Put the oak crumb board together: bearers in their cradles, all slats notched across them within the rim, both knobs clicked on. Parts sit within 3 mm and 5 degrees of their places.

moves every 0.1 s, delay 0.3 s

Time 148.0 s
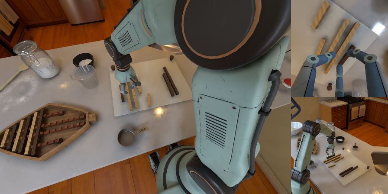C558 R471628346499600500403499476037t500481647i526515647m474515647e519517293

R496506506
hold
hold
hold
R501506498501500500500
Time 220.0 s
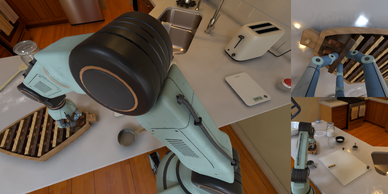C558 R408633302484599497405483473024t500488648i520513647m480513647e491528283

R500504499
R501505500499499501500
R501505500
R500505500
R499506499
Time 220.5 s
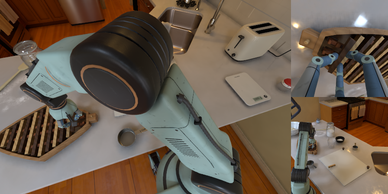C558 R408634302482598495406482473024t500488648i520513647m480513647e491528283

R499505500
R500504500
R500503500
R500503500
hold
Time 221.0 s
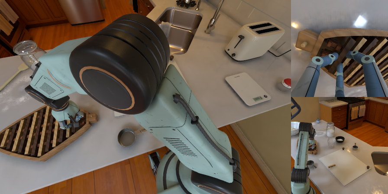C558 R408637302482598495406481472024t500488648i520513647m480513647e490529284

Rm502494498
Ri497494498
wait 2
Rt500496499i504502499m497502499
Ri503501499
Ri503501499m497501499
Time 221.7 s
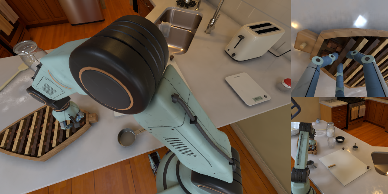C558 R408638301482598495406481472024t500488648i520514647m479513647e490530284

Rt500496499i505502500m495502500
Rt500494500i507502501m497501501
Rt500495501i503501501
Ri500500501
hold
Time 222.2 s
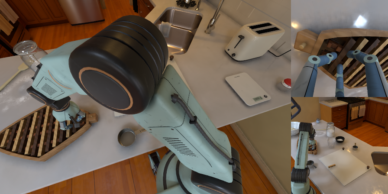C558 R408638301482598495406481472035t500482646i525516646m475515646e490530284

Rm500501501
Ri497500500m501501501
Ri496500500
Ri498500500m501501501
Ri500499500m501501500
R500494500
R500483500i501499500m500502499
R509475503m499500499
